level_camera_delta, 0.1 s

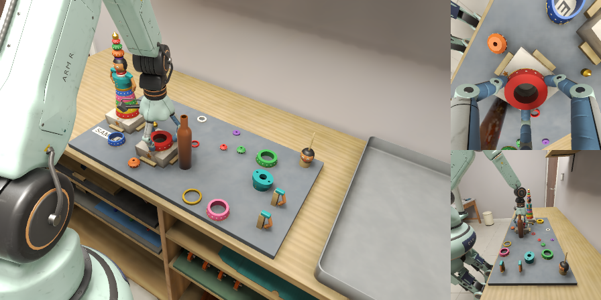R -153 605 716, 0 100 0, 36 0 93, 69, tips 0 -42 146, 37 21 147, -37 21 147. Base. Camera 678, 4 67 75, 100 -7 0

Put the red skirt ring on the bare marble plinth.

R500499500500500500504t500497500i503502500m497502500 B500500500
